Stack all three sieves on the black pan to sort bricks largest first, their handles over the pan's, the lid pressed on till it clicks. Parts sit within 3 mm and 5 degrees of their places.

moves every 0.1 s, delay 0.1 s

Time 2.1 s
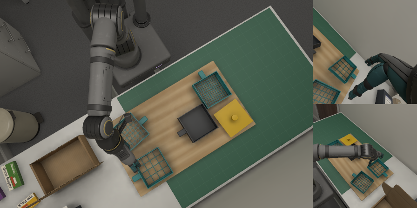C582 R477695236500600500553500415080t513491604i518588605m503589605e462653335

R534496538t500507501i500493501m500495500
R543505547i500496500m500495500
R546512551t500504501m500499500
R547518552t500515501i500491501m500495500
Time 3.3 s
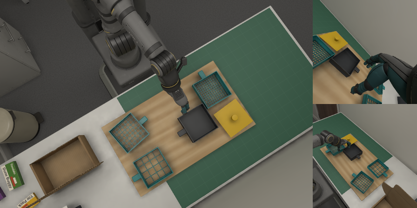C582 R522712287499600499552500415069t513499605i518580605m503580605e453655365

R544530548
R543533547
R542536546
R540541544
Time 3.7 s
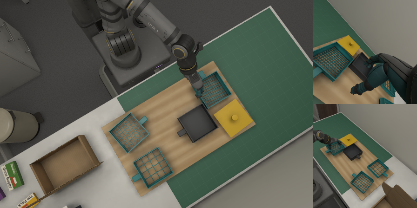C582 R537723305499600499552500414069t513498605i518580605m503580605e457655367

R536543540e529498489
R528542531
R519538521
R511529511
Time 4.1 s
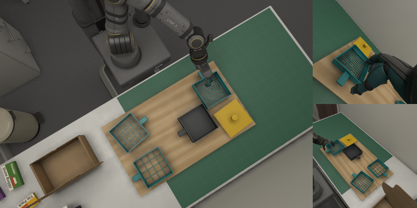C582 R549738318499600499551500414069t513498605i518580605m503580605e467654363

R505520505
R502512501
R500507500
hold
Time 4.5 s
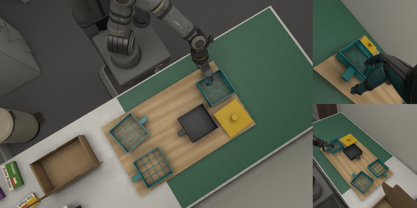C582 R551745320500600500552500414069t513498605i518580605m503580605e473655363

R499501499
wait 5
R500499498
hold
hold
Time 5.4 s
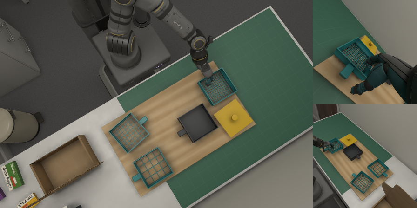C582 R551745320500600500552500414069t513498605i518580605m503580605e473655363

hold
R506498504
R512497508
R516497510
R515499509
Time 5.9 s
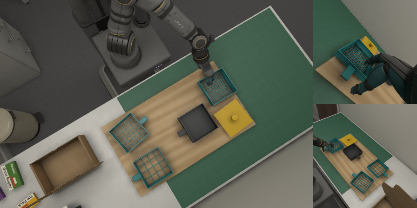C582 R553745321500600500552500414069t513498605i518580605m503580605e474655363

R511500506
R506501504
hold
hold
